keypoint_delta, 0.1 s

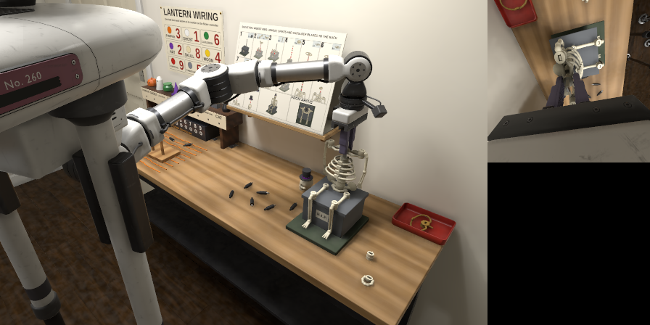R 275 438 837, 1 100 -1, -68 0 -73, 19. Base. Camera 1482, -1 50 87, 100 2 0

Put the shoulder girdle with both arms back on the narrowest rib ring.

R500515500495500494505500506 B500500500
